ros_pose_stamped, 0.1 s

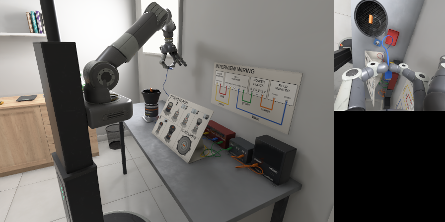R 671 276 422, 5 0 -100, 100 -8 5, 0, tips 0 -15 158, 30 126 156, 0 8 160, -30 127 155. Base. Camera -235 -783 579, 61 72 -33, 77 -64 1
pose: {position: {x: 0.6713, y: 0.2761, z: 0.4218}, orientation: {x: 0.735, y: 0.677, z: 0.018, w: 0.018}}
gripper: {position: 0.0000}
thumb: {thumb_x: 0.0000, thumb_y: -0.0148, thumb_z: 0.1580}
index: {index_x: 0.0303, index_y: 0.1261, index_z: 0.1555}
middle: {middle_x: 0.0000, middle_y: 0.0077, middle_z: 0.1601}
ring: {ring_x: -0.0303, ring_y: 0.1266, ring_z: 0.1552}
base: {forward: 0.0000, left: 0.0000, turn_left: 0.000}

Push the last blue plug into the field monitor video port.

pose: {position: {x: 0.6713, y: 0.2761, z: 0.4219}, orientation: {x: 0.735, y: 0.677, z: 0.018, w: 0.018}}
gripper: {position: 0.0002}
thumb: {thumb_x: 0.0000, thumb_y: -0.0117, thumb_z: 0.1566}
index: {index_x: 0.0303, index_y: 0.1266, index_z: 0.1558}
middle: {middle_x: 0.0000, middle_y: 0.0023, middle_z: 0.1570}
ring: {ring_x: -0.0303, ring_y: 0.1267, ring_z: 0.1554}
